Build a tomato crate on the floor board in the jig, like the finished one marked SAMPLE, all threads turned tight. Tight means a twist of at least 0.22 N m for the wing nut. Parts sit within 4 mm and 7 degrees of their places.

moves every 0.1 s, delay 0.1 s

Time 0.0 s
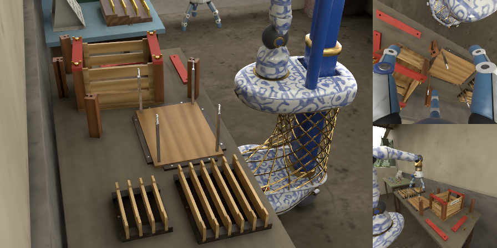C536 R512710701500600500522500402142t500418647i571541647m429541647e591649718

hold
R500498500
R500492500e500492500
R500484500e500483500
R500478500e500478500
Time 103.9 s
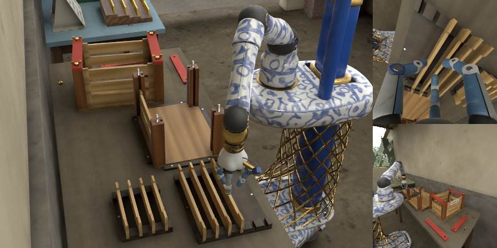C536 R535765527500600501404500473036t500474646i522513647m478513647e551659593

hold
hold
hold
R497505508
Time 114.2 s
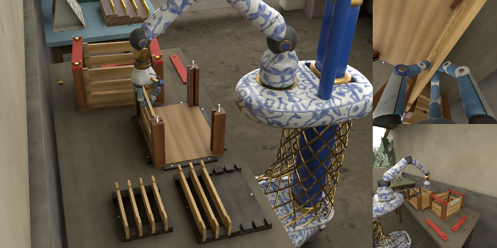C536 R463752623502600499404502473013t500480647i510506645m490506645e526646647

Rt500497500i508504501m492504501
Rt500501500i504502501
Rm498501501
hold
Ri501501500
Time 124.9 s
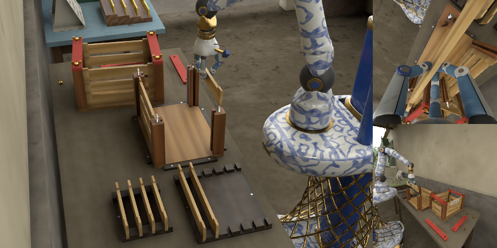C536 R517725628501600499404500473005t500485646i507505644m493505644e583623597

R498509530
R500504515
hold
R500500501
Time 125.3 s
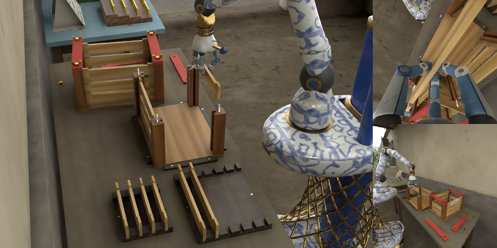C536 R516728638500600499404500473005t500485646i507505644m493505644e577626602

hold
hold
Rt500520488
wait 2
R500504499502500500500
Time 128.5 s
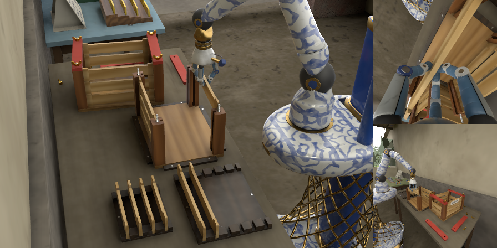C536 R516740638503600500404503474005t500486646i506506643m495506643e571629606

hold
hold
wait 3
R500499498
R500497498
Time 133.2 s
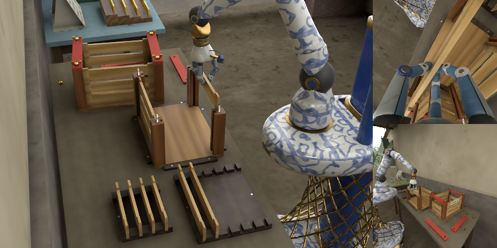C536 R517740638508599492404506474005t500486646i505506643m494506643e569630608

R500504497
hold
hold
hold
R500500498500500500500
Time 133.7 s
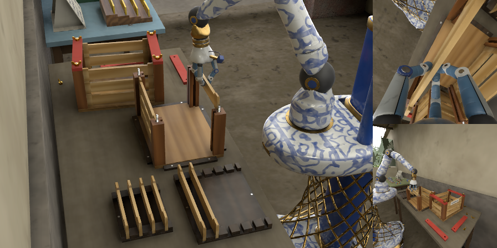C536 R517741638509599490404506474005t500486646i505506643m494506643e568631609

R499500500501499500500
R499502500
R500504499
R500511499
R500519499
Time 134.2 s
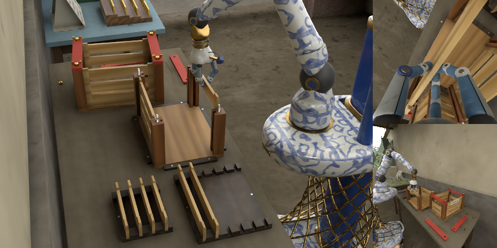C536 R517742638509599491404506473005t500486646i505506643m494506643e567632610

R500531499
R501542499
R500548499
R499546500i488494493m512493493
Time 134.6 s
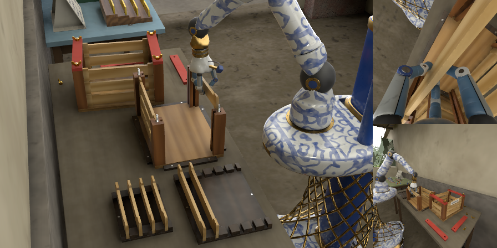C536 R517753638510599491404507473000t500491644i506503642m494503642e562636613

R501544500
R501541500t500496503i505504505m495504505
R500525500t500498502i503503503m497503503
Rt500504497i495498497m505498497
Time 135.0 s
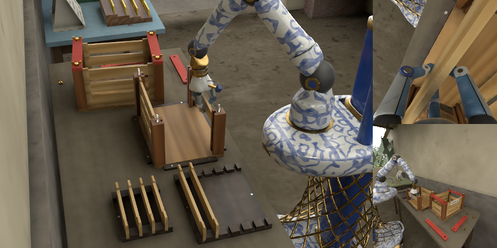C536 R517773638510599491404507473000t500491645i506503643m494503643e552645618

Rt500512493i486492490m514492490
Ri488493491
R500500500t500511494i487493491m513493491
R500501500
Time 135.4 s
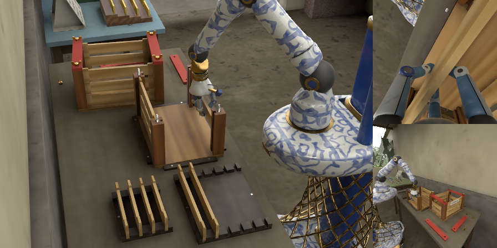C536 R517775638509599491404506473000t500492644i506503643m494503643e552646619

R500503500t500495503i503502504m496503504
R499505500t500500501i499500500m501500500
R500506500t500496502i504503503m496503503
R500505500t500502499i499500499m501500499
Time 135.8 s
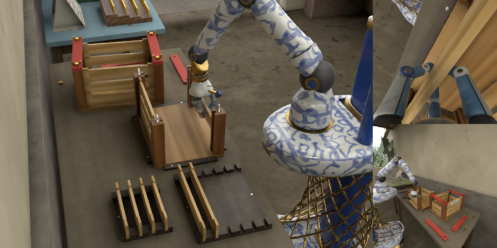C536 R517777638509599491404506473002t500490646i507504645m493504645e551647619

R500505500t500507497i493496496m508496496
R500505500t500511494i488493492m512493492
R500505500t500509495i490494494m510494494
R500505500t500507497i492496496m508496496
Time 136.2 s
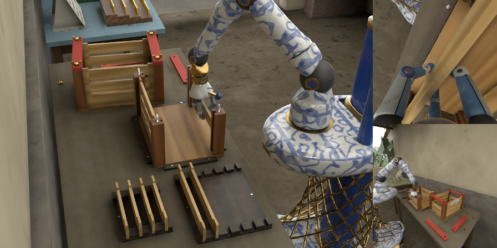C536 R517779638509599491404506473000t500492645i506503644m494503644e550649620

R500505500t500506497
R500505500t500505497m507497496
R500505500t500505498i494497497m506497497
R500505500t500504499i495498498m505498498
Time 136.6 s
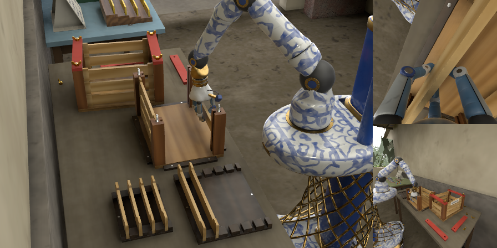C536 R517781638509599491404506473000t500492645i506503644m494503644e549650621

R500505500t500503498i496498498m504498498
R500505500t500503499i497499499m503499499
R500505500t500502499i498499499m502499499
R500505500t500501500i499500500m501500500
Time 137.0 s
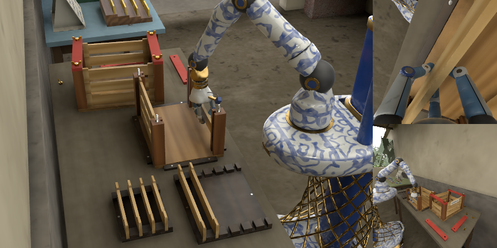C536 R517784638509599491404506473000t500491646i507503645m494503645e548652621

R500505500
R500505500t500501500i500501500m500501500
R500505500
R500504500
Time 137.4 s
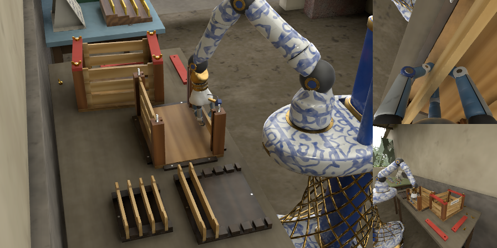C536 R517786638509599491404506473002t500490647i507504646m493504646e546653622

R499504500
R499503500t500500499
Rt500499500i502501501m498501501
Rt500499500
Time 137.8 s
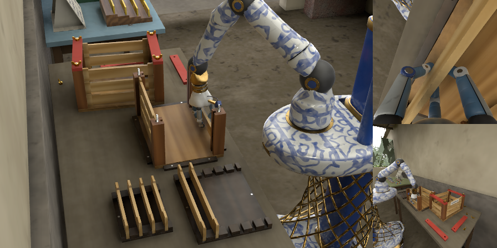C536 R517788638509599491404506473002t500490646i508504646m493504646e546654622

hold
hold
R501500500
hold
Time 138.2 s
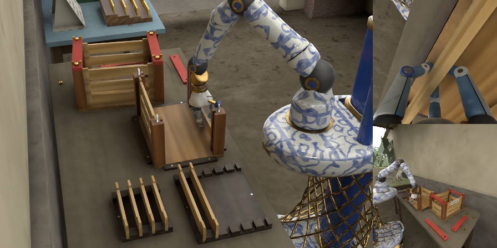C536 R517788638509599491404506473005t500489647i509505646m491505646e546655622

R500500500
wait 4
Rt500498499i503502500m496502500
Rt500491499i508504500m490506500
Rt500486499i510506500m485508500
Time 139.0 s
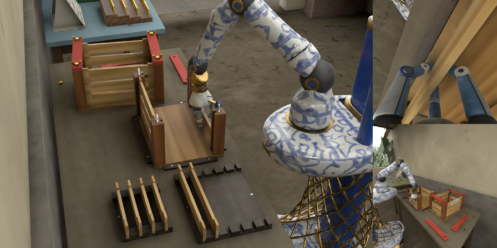C536 R517788638509599491404506473009t500487646i511506646m490506646e546655622

Rt500487499i509505500m486508500
Rt500495500i505503500m488507500
Rt500501501i502501500m492505501
Rm495503502
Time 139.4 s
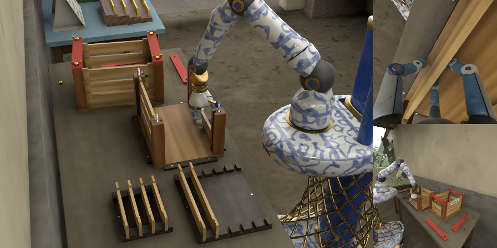C536 R517787638509599491404506473034t500474646i520512646m477513645e546654622

hold
Rt500501500m498501502
Rm499501502
Rm499501503
Rm499500503
Rm500500502
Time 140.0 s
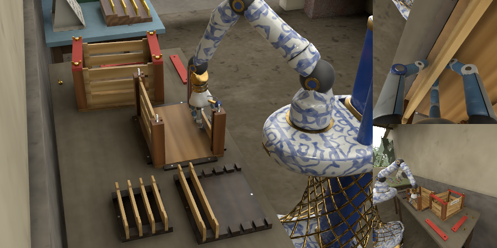C536 R517787638509599491404506473033t500477647i520512646m477513646e546654622

Rm500500502
R501502499
Rm500500501
hold
R501500499t500497500i502501500m498501501
R501490499
R500477497i502501500m498501500
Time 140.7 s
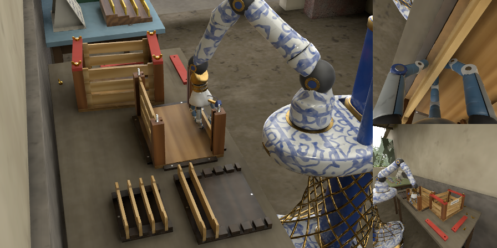C536 R517787638509599492404506473033t500476647i520512646m478513648e546654622

R496463489m500500499
R490456477500500500500
R483459462
R479466451501500500500
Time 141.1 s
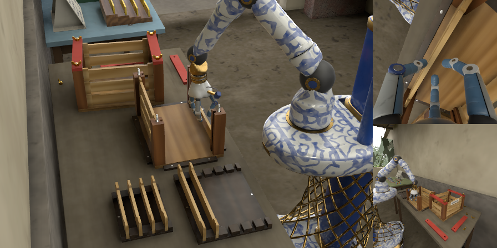C536 R515773633508599492404506473036t500474647i522513646m477513647e552645616

R477470446501500501500
R478470445
R478470446500500501500
R478471446
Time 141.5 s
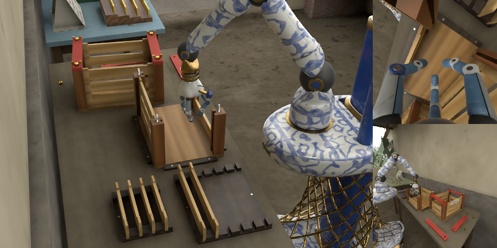C536 R505759611507600493404505473036t500474647i522513646m477513647e555637601

R479472445500500501500
R482475443501500501500
R490485441501500502500
R499497439501500502500
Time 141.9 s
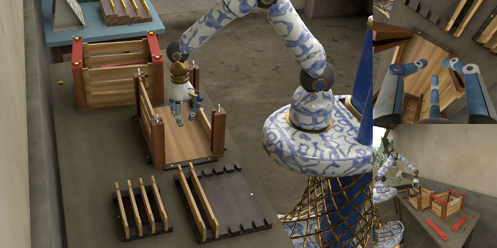C536 R497747588506600495404504474036t500474647i522513646m477513647e558635590

R511509440502500502500
R518517442
R522520442500500501500
R523521443500500501500
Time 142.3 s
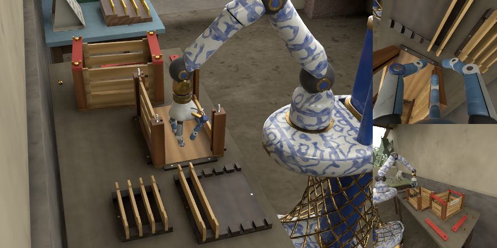C536 R500749562503600498404503474036t500474647i522513646m477513647e559635579

R524521443
R523521444500500501500
R523521447500500501500
R521519452500499501500
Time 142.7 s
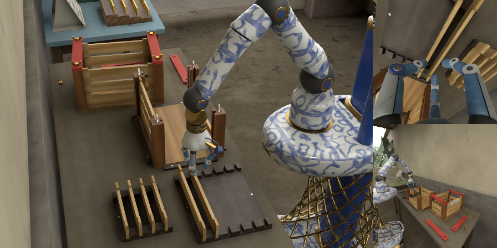C536 R510759537502600499403502474036t500474647i522513646m477513647e559638566

R515513464500499501500
R510508477
R505504490
R501501497
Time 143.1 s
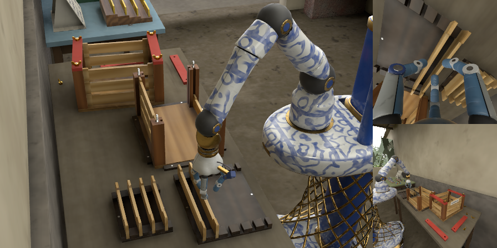C536 R517765521501600500404501473036t500474647i522513646m477513647e559642555

hold
hold
hold
R497505508
R494511516
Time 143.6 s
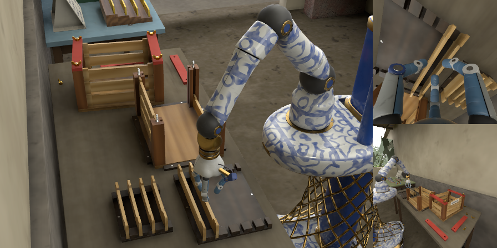C536 R517765520501600499404501473036t500474647i522513646m477513647e559642555

R492517524
R492522528
R493526523
R495528515
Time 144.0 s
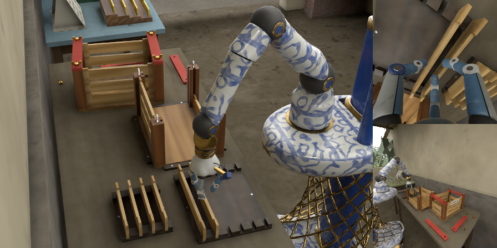C536 R514772529501600499404501473036t500474647i522513646m477513647e554645558

R498524508
R500517503
R500509500500500501500
hold
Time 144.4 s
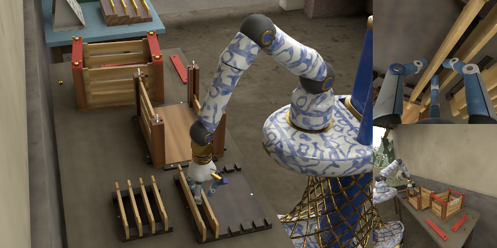C536 R513782534501600499404501473036t500474647i522513646m477513647e548650557

hold
hold
Rt500505500i495497500m506497499
Rt500511500i491495500m511494499
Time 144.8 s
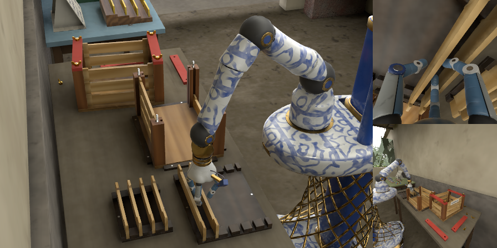C536 R513783533501600499404500473036t500474647i522513646m477513647e548651557

Rt500512500i490494500m511494500
Rt500507500i495497500m505497500
Rt500505498i493496497m507496497
Rt500510494i487492492m513492492
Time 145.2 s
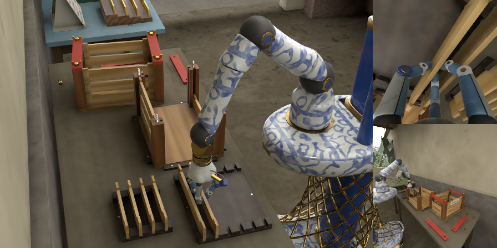C536 R513783533501600499404500473015t500485647i514508647m487508647e548651557

Rt500516491i481489487m519488487
Ri486490490m514489490
Rt500516492i490490494m510490493
Rt500516491i491490494m509490493
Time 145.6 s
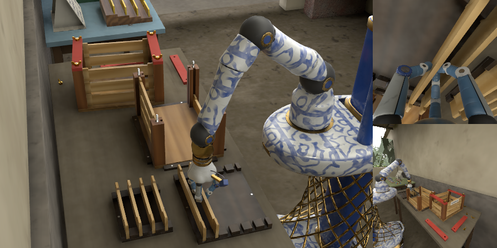C536 R513783533501600499404500473005t500486646i506506643m494506643e548651557

Rm509489493
Ri492489493
hold
R500494501t500516492i492488493m508488493
R500483501
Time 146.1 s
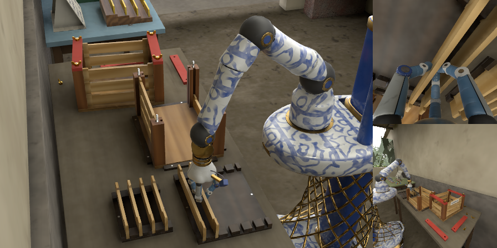C536 R513783533501600499404500473005t500486646i506506644m494506644e548651557

R500468505
R501454511i493488493m507488493
R501444517
R501440521t500517491i494488494
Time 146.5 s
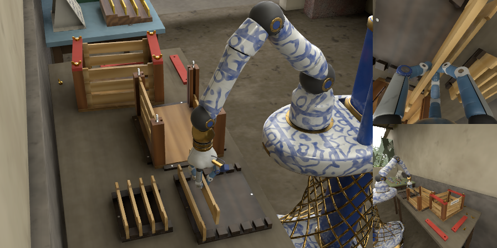C536 R513768537500600499404500473005t500485646i506505644m494505644e555643562

R501439522
R501439523t500517490i495488494m506488494
R501440527
R501442531
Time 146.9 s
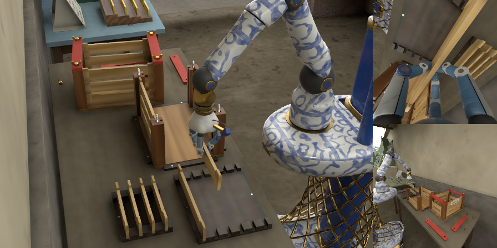C536 R513741546500600499404499473005t500485646i506505644m494505644e569630573

R501447537t500518490i496487494m505487494
R501454546
R502467554
R502483561i497487495m504487495
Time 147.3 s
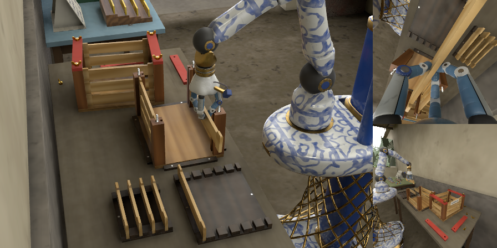C536 R514720564500600498404499473005t500485646i507505644m494505644e584623583

R502496565500500498500
R502504566
R502508565m503487494
R503510566
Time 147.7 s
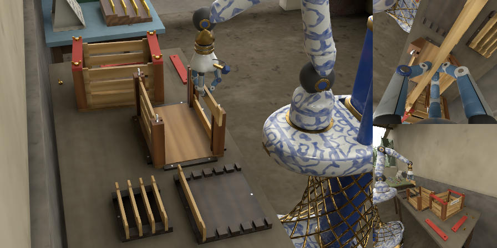C536 R515719591501600498404500473005t500485646i507504644m494505644e588622588

R503512566
R502513565
R502513563
R502513560
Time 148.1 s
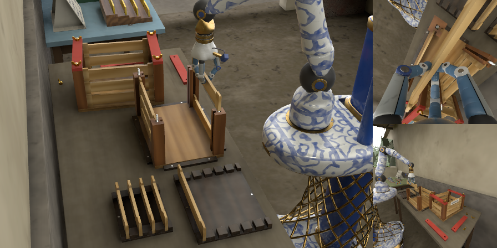C536 R516724618501600497404501473005t500485646i507504644m494505644e583623593

R503511550t500519489m503487495
R502508536
R501505521
R500502508
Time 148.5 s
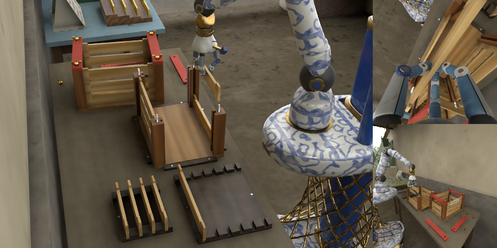C536 R517728637502600498404501473005t500485646i507504644m494505644e576626599

hold
R500499500
hold
hold
Rt500520489i498488496
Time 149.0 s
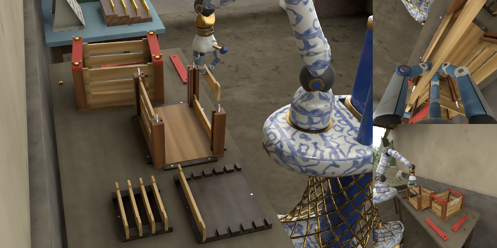C536 R517729638501600498404501473005t500485646i507504644m494505644e575626599

hold
R500500500
hold
hold
R500500500
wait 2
R499509499504501500500
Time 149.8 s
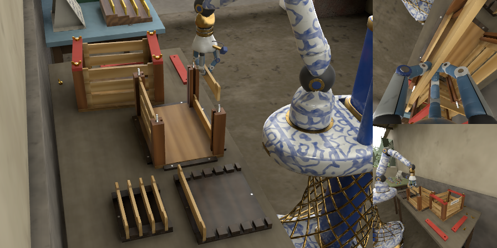C536 R517729638501600498404501473005t500485646i507505644m493505644e575626599

R499517498507501499500
R499516498
R500510500
R501506501
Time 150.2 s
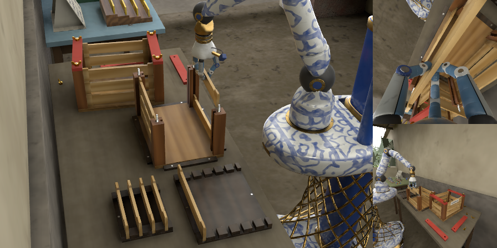C536 R516734638502600504403504474005t500485646i507505644m494505644e573627598

R501505501
R501504500501499501500
R501503499
R500503498
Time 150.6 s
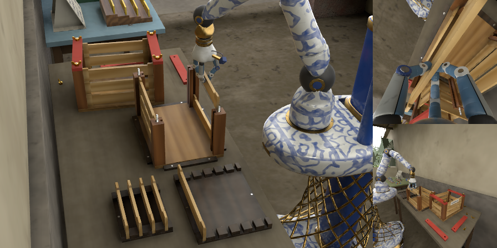C536 R517737638502600505404503474005t500485646i507505644m493505644e572628599

R498504497499500499500
R498505498498500499500t500516492i487492490m513492490
R500504499497500499500
R502503500497501499500
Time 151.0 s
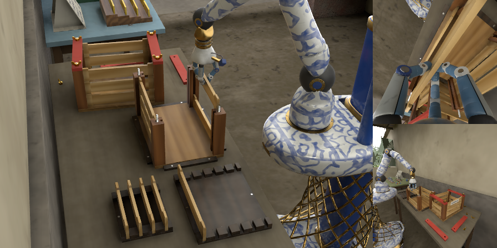C536 R516739637502600504404503473005t500485646i507505644m494505644e570628599

R502503500497501500500
R501503500498501500500i488491491
R502503500498501499500
R500504500
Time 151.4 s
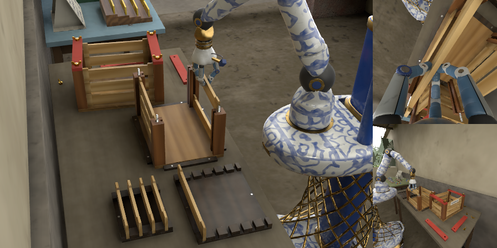C536 R517740637503600500403503474005t500486646i506506643m495506643e569629600

R499504499498499499500
R499502499
hold
hold
